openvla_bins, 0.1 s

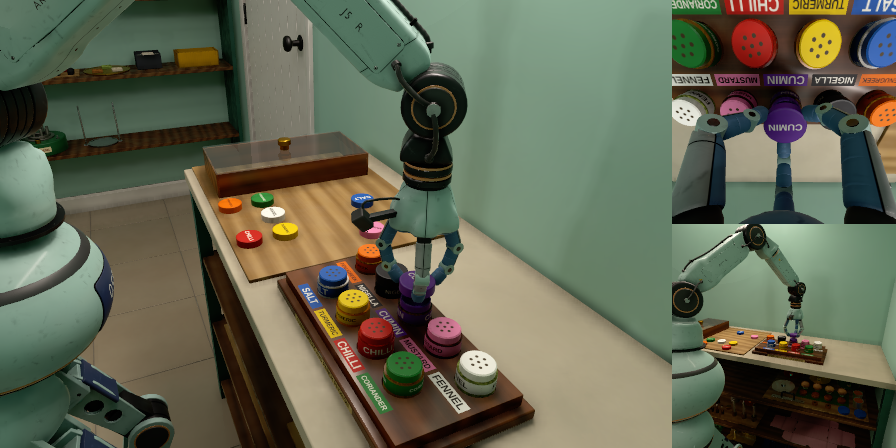R 113 79 694, 0 88 47, 11 -47 88, 43, tips 0 -28 145, 26 16 146, -26 15 146. Base. Camera 494, 0 -88 -47

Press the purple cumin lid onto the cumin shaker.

128 132 130 128 128 128 50 128 128 128 128 128 128 128 128 128 128 128 128
